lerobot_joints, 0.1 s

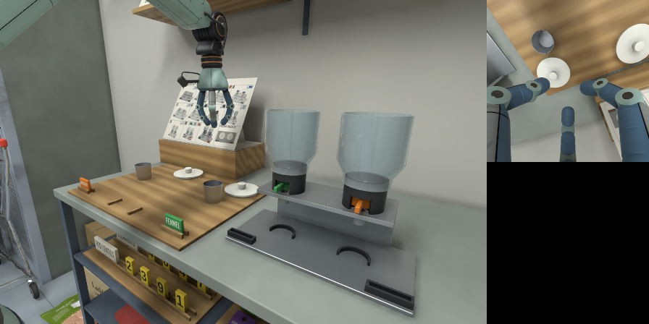R joints -6 30 67 -2 73 -29, 583 57 233, 4 -1 -100, 82 58 3, 41, tips 0 -34 146, 22 13 145, -22 13 145. Torso joints 276. Base. Camera 18 -429 311, 80 54 -26, 56 -83 0
{"j1.pos": -6.0, "j2.pos": 29.6, "j3.pos": 67.4, "j4.pos": -1.5, "j5.pos": 73.1, "j6.pos": -29.0, "grip.pos": 29, "thumb_x.pos": 0.0, "thumb_y.pos": -33.9, "thumb_z.pos": 145.6, "index_x.pos": 22.4, "index_y.pos": 13.0, "index_z.pos": 145.3, "middle_x.pos": -22.3, "middle_y.pos": 13.2, "middle_z.pos": 145.5, "t1.pos": 276.2, "forward.pos": 0.0, "left.pos": 0.0, "turn_left.pos": 0.0}

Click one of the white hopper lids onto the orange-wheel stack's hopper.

{"j1.pos": -10.3, "j2.pos": 34.2, "j3.pos": 65.0, "j4.pos": -2.1, "j5.pos": 70.3, "j6.pos": -25.4, "grip.pos": 21, "thumb_x.pos": 0.0, "thumb_y.pos": -24.8, "thumb_z.pos": 143.8, "index_x.pos": 15.0, "index_y.pos": 8.9, "index_z.pos": 142.0, "middle_x.pos": -15.0, "middle_y.pos": 9.1, "middle_z.pos": 142.2, "t1.pos": 276.2, "forward.pos": 0.0, "left.pos": 0.0, "turn_left.pos": 0.0}
